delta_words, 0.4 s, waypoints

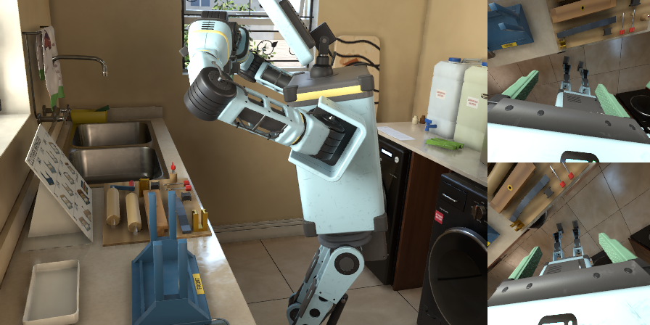R -54 292 1610, 0 100 0, 18 0 98, 110. L -79 257 1355, 0 100 0, 18 0 98, 110. Base. Camera 666, 1 31 95, 100 -3 0

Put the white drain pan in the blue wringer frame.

R right 0 L right 0 tipaway 0 B514530461
